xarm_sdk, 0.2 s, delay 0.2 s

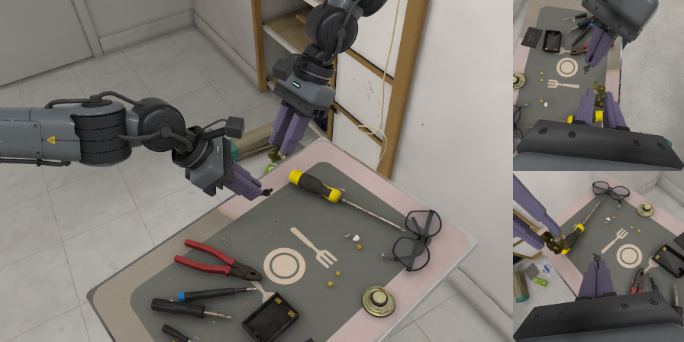R 301 117 116, 25 55 -79, 91 -41 1, 6. L 265 204 155, 11 -53 -84, -99 -13 -5, 21. Base. Camera 768 -78 686, -63 28 -72, 48 88 -8
right.set_servo_cartesian([301.3, 117.3, 116.3, 179.5, -37.5, 66.4])
right.set_gripper_position(52)
left.set_servo_cartesian([265.5, 204.0, 155.1, -176.7, -32.6, -84.2])
left.set_gripper_position(192)
base.move(0.0, 0.0, 0.0)

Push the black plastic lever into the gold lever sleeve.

right.set_servo_cartesian([256.2, 140.0, 161.0, 179.3, -39.0, 67.2])
right.set_gripper_position(1)
left.set_servo_cartesian([265.3, 203.9, 155.1, -176.7, -32.5, -84.2])
left.set_gripper_position(4)
base.move(0.1, -0.1, 0.0)
